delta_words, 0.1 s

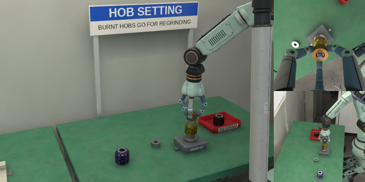R 227 546 1185, -1 100 0, 69 1 -73, 39, tips 0 -25 146, 26 15 146, -24 14 146. Camera 701, 0 35 94, 100 0 0

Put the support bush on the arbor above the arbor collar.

R down 2 tipaway 0 open 7t500495500i504502500m496502500
